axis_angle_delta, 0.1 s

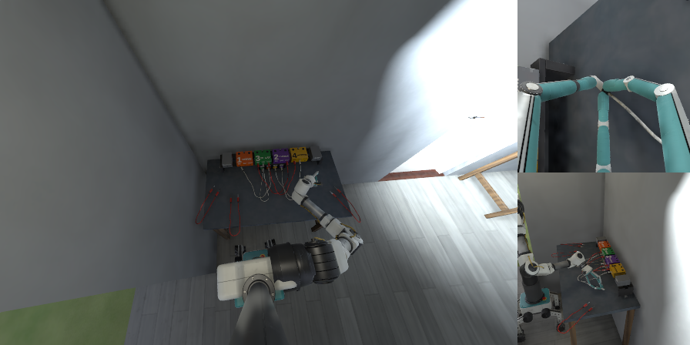R 548 -514 45, 47 -60 -64, -40 51 -76, 10, tips 0 -18 200, 7 2 197, -8 4 197. Base. Camera 39 -20 1188, 47 -7 -88, -15 -99 0

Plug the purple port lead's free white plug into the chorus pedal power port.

position: 0.2 0.7 6.1; rotation: 0.37 0.28 0.89 1.7; gripper: 0.0; thumb: 0.0 0.0 0.0; index: -1.0 -0.1 -0.4; middle: 0.9 -0.1 -0.3
base: 0.0 0.0 0.0
